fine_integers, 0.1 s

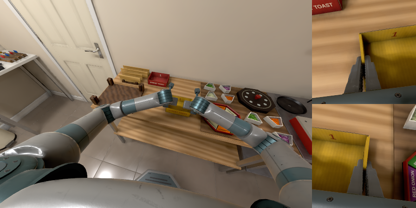R 619 -165 24, 57 -7 -82, -13 -99 0, 6. L 640 0 30, 58 -8 -81, -12 -99 1, 6. Base. Camera 130 11 626, 62 10 -77, 15 -99 0
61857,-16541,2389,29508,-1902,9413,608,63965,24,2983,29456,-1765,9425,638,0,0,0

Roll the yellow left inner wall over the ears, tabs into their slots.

61849,-16439,2407,29529,-1893,9409,510,63963,-42,2685,29499,-1770,9392,435,10,15,-2
